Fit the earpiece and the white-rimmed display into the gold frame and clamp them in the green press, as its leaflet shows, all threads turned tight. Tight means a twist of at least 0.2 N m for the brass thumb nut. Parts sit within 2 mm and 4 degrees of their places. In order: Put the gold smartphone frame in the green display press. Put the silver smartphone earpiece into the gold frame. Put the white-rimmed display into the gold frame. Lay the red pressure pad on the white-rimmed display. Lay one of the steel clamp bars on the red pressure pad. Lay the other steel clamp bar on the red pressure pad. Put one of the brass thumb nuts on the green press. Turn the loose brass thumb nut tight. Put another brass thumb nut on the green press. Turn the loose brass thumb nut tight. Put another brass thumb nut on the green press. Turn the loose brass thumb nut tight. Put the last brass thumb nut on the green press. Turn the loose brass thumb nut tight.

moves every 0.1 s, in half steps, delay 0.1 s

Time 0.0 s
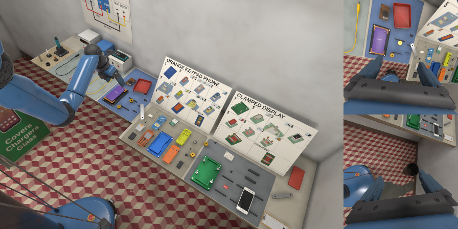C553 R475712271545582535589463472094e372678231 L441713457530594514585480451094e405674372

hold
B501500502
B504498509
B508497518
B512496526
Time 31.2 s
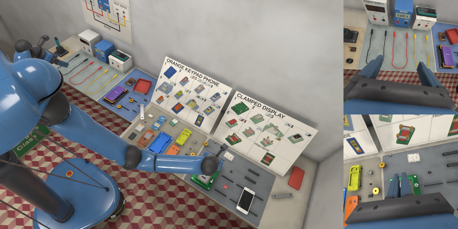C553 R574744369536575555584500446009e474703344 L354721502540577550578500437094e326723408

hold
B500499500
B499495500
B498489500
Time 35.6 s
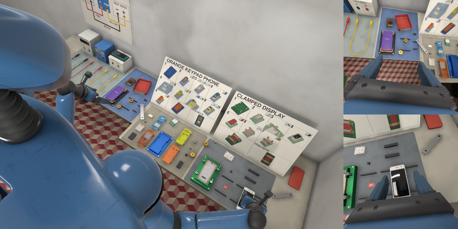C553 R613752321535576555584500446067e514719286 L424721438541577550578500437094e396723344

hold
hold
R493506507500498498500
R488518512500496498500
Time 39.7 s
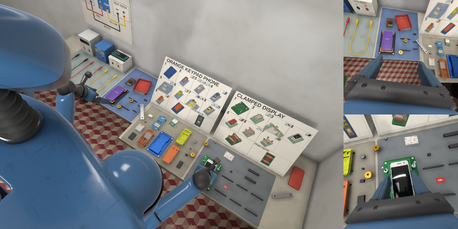C553 R567756357536575555584499446055e480722280 L423721438541577550578500437094e396723344

R498500500502500500500
R498502500504500499500
R500506500
R502508500
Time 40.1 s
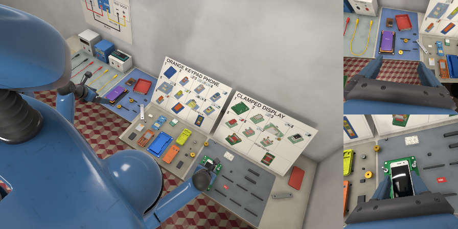C553 R567756357536574556584500446055e480722280 L423721438541577550578500437094e396723344

R500508500
hold
hold
R500500500
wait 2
R500500500500500500510
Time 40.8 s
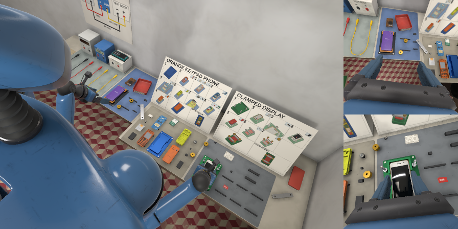C553 R567758357536574556584500446055e479722280 L423721438541577550578500437094e396723344

R500500500500500500508
hold
R500498500
hold
hold
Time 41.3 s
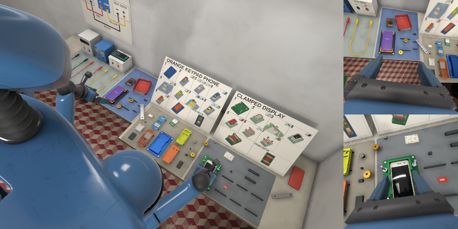C553 R567757357536574556584500446063e479722280 L423721438541577550578500437094e396723344

hold
R500496498
R500492498500500500474
R500492500
hold
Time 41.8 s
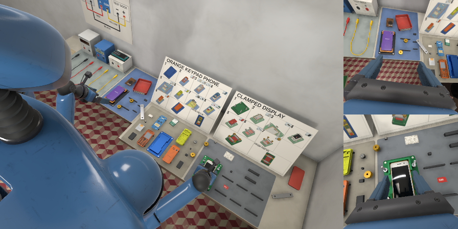C553 R567756357536574556584500446063e479722280 L423721438541577550578500437094e396723344

hold
hold
hold
hold
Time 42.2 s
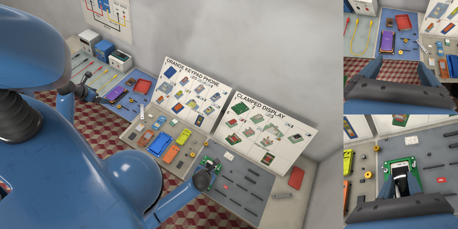C553 R567756357536574556584500446037e480722280 L423721438541577550578500437094e396723344

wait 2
R500504500
R500506500
R500506500
R500506500
hold
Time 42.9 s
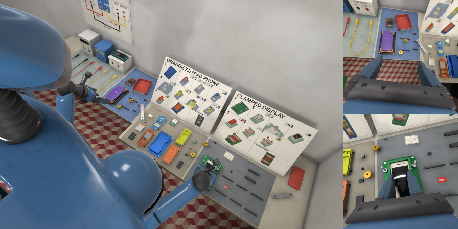C553 R567757357536574556584500446037e480722280 L423721438541577550578500437094e396723344

hold
R500490498
R500474498
R500452500
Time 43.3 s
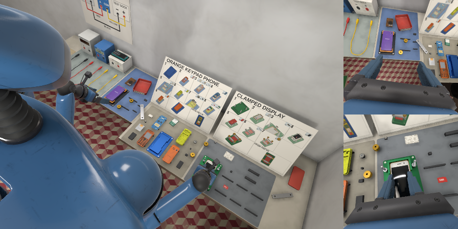C553 R567756357536574556584500446037e480722280 L423721438541577550578500437094e396723344

R500440502
R500448500
R500466500
R500482502
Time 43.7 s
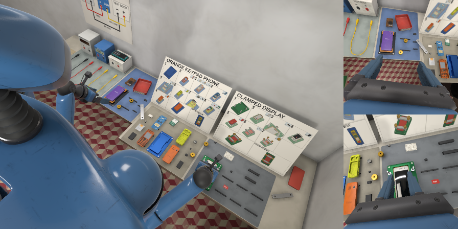C553 R567745357536574556584500446037e481722281 L423721438541577550578500437094e396723344

hold
hold
hold
B501497500
B505487500
